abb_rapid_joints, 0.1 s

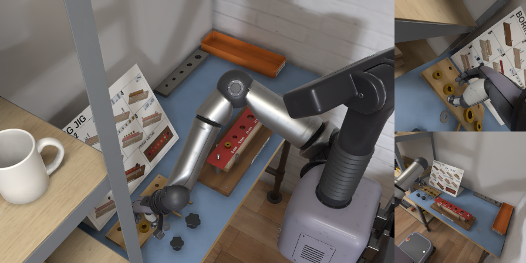R joints 114 5 47 106 61 54 -65, 476 68 66, -1 -1 -100, 100 2 -1, 34, tips 12 16 105, 20 62 106, 6 63 105, -8 34 55. Torso joints 808. Base. Camera 65 543 1113, 31 -59 -74, -88 -47 0
MoveAbsJ [113.8,4.9,47.5,106.1,60.5,53.9,-65.3], vmax, fine, tool0;
g_MoveTo 33.9;
Set_thumb [12.4,16.0,104.6];
Set_index [19.8,62.1,105.5];
Set_middle [5.7,62.9,105.1];
Set_ring [-8.3,33.7,55.2];
Set_torso [808.2];
Set_base [0.0,0.0,0.0];

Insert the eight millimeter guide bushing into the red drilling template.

MoveAbsJ [110.1,0.7,47.3,98.0,58.1,44.7,-75.1], vmax, fine, tool0;
g_MoveTo 34.2;
Set_thumb [12.3,16.1,104.6];
Set_index [19.8,62.3,105.6];
Set_ring [-8.3,33.6,55.1];
